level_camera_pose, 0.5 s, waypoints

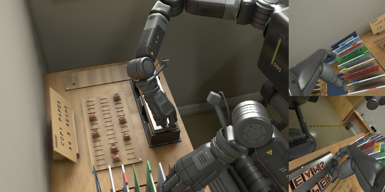R 74 920 691, -1 100 0, 69 0 -72, 30, tips 15 24 124, 24 69 125, 7 69 125, -10 40 65, -22 39 59. L 105 691 343, 0 100 0, 93 -1 37, 96, tips 15 12 123, 21 -106 124, 4 -106 125, -13 -107 122, -28 -104 102. Base. Camera 1015, 0 75 66, 100 -1 0
R518730423499600500569500428030t500500500i500500500m500500500r500500500l500500500 L526673336500600500593499537096t500500500i500500500m500500500r500500500l500500500 B500500500

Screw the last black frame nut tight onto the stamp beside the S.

R519730422500600500594500534030
